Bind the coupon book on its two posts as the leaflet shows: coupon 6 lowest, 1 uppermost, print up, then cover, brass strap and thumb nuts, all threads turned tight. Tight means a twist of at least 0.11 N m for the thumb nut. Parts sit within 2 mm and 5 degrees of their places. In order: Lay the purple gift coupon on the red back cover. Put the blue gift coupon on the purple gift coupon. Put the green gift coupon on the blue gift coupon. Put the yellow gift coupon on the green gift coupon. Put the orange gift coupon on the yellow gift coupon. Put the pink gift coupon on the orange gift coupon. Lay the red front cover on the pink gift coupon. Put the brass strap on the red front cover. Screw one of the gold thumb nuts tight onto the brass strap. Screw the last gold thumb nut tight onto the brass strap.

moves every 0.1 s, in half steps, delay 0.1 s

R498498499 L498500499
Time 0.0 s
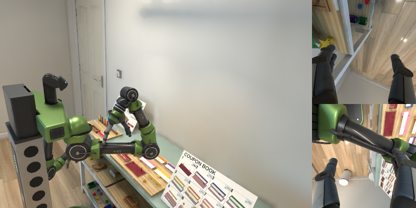C520 R456636489500600500575500566126t500425646i512574647m488574647e499661507 L339794642503588548425533443126t500575645i512426647m488426647e327740542

L498498501498506499500
L499494504495514496500
L497484510491530494500
L495472517488548492500
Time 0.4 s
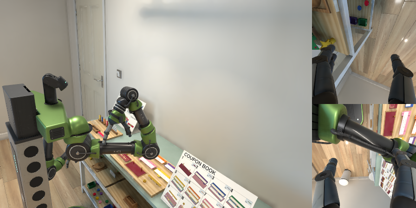C520 R456636489500600500575500566126t500425646i512574647m488574647e499661507 L339793642506589546423533446126t500575645i512426647m488426647e327740542

L492456523487566494500
L489440524490580497500
L485428523493590504500
R496500499 L480422521497594510500
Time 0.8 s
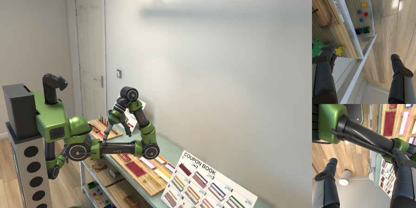C520 R456636489500600500575500566126t500425646i512574647m488574647e499661507 L338786646524591534409533477126t500575645i512426647m488426647e332741545

L474420520501594519500
L471420517503594526500
L469424514504586530500
L470432512504578530500
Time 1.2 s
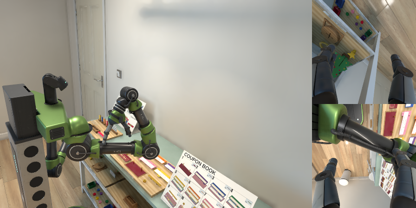C520 R456636489500600500575500566126t500425646i512574647m488574647e499661507 L334772649529594519407523529126t500575645i512426647m488426647e335743551

L474444512505562526500
L479456509504546522500
L486472505504530516500
L493484502
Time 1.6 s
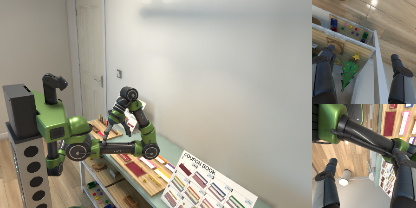C520 R456636489500600500575500566126t500425646i512574647m488574647e499661507 L330763650520597513420509560126t500575645i512426647m488426647e335743554

hold
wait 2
R498498499
R498494499 L498496499
R498486499e499488502 L498488499e499488502
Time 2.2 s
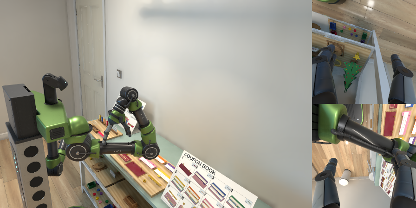C520 R456636489500600500575500566126t500425646i512574647m488574647e499661507 L330762651518598512423506564126t500575645i512426647m488426647e335743555

R498476499e499478502 L498476499e500476500
R496466499e499468502 L498466499e500464500
R496456499e499458502 L498458499e500456500
R498448499e499448502 L498448499e499452502
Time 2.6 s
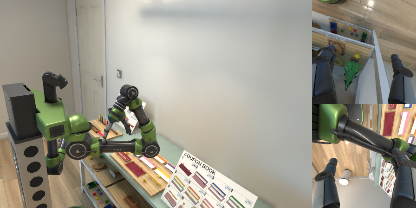C520 R456633489500600500575500566126t500425646i512574647m488574647e499657507 L330758651518598513423506564126t500575645i512426647m488426647e335740555

R498438499e499440502 L500438500e500450506
R498438499e499440502 L500438500e500448506
R498440499e500440500 L500440500e499448504
R498444499e500446500 L498446499e499448502
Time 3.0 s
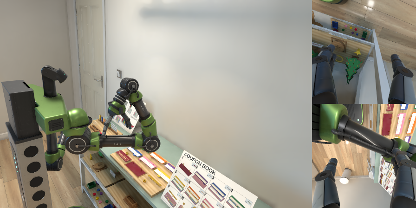C520 R456623489500600500575500566126t500425646i512574647m488574647e499648507 L330749651518597513423506563126t500575645i512426647m488426647e335732556

R496446499e500448500 L498446499e499448502
R496448499e499450502 L498450499e500448500
R496448499e499450502 L498448499e500448500
R498450499e499452502 L498450499e500448500
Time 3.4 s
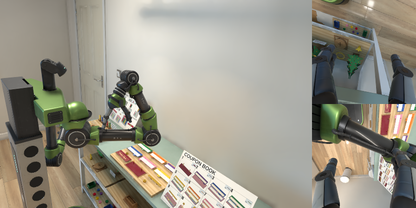C520 R456614489500600500575500566126t500425646i512574647m488574647e499639507 L330740651518598513423506564126t500575645i512426647m488426647e335723556

R498446499e500448500 L498446499e499448502
R498448499e500450500 L498448499e500448500
R498448499e500450500 L498448499e500448500
R496450499e500452500 L498450499e500448500
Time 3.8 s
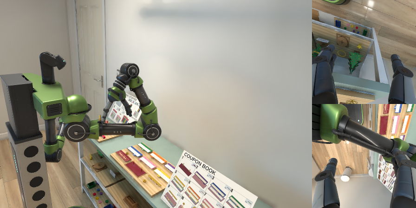C520 R456605489500600500575500566126t500425646i512574647m488574647e499630507 L330731651518598513423506563126t500575645i512426647m488426647e335714556

R496446499e500448500 L498448499e499448502
R496446499e500448500 L498448499e500448500
R498446499e499448502 L498448499e500448500
R498450499e499452502 L498450499e500448500
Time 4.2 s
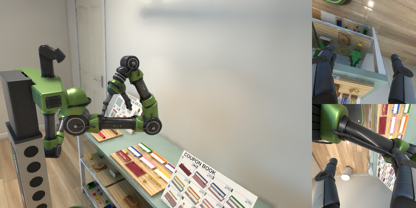C520 R456597489500600500575500566126t500425646i512574647m488574647e499621507 L330722651518598512423506563126t500575645i512426647m488426647e335706556

R498448499e499450502 L498448499e500448500
R499448498e500450500 L498448499e500448500
R497446497e500448500 L498446499e500448500
R496446499e500448500 L498446499e499448502
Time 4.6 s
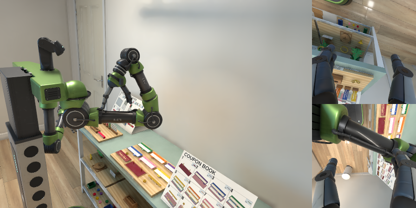C520 R456589489500600500575500566126t500425646i512574647m488574647e499612507 L330715651518598512423506563126t500575645i512426647m488426647e335697556

R496446499e499448502 L498446499e499448502
R498448499e499450502 L498448499e500448500
R498446499e499450502 L498448499e500448500
R498448499e499450502 L498448499e500448500
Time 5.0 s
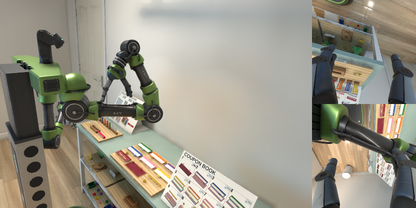C520 R456579489500600500575500566126t500425646i512574647m488574647e499603507 L330704651518598513423506564126t500575645i512426647m488426647e335688556

R496446499e499448502 L498448499e500448500
R496448499e499450502 L498448499e500448500
R496448499e499450502 L498448499e500448500
R496450499e499454502 L498452499e499448498
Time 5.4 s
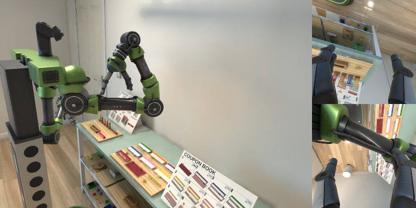C520 R456571489500600500575500566126t500425646i512574647m488574647e499595507 L330697651518598513423506564126t500575645i512426647m488426647e335679556

R498458499e498460501 L498458499e500446494
R498466499e498470501 L498468499e500454494
R498478499 L498478499e499470496
hold
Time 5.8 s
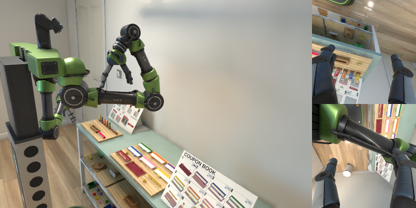C520 R456563489500600500575500566126t500425646i512574647m488574647e499588507 L330689651518598512423506564126t500575645i512426647m488426647e335670555

hold
R496496499
hold
hold
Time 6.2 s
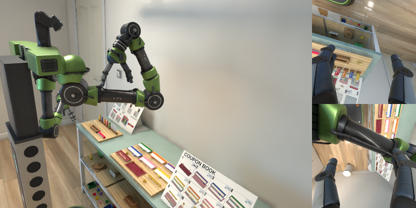C520 R456562489500600500575500566126t500425646i512574647m488574647e499586507 L330687651518598512423506564126t500575645i512426647m488426647e335669555

hold
B500499499
B500492495
B500480489
B500467482
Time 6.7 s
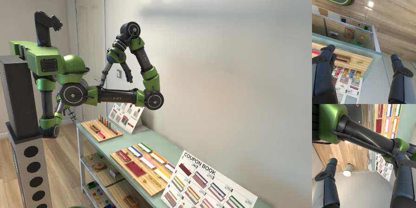C520 R456561488500600500576500565126t500425646i512574647m488574647e499586505 L331688651519597512423507564126t500575645i512426647m488426647e336669554

L507492489 B499456475
B499448471
B499444469
B499444468
